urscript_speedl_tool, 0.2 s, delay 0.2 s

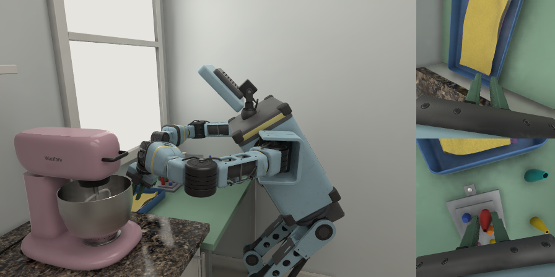R -246 557 1446, 0 100 0, -94 0 35, 24. L -302 494 1109, -39 91 15, 85 42 -32, 18. Base. Camera 609, -1 24 97, 100 3 0

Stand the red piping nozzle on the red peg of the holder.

speedl(in_tool([-0.001, -0.001, 0.031, 0.00, 0.00, 0.00]), a=5) # right
rq_move(210) # right
speedl(in_tool([0.000, 0.000, 0.000, 0.00, 0.00, 0.00]), a=5) # left
rq_move(214) # left
set_base([0.000, 0.000, 0.00])
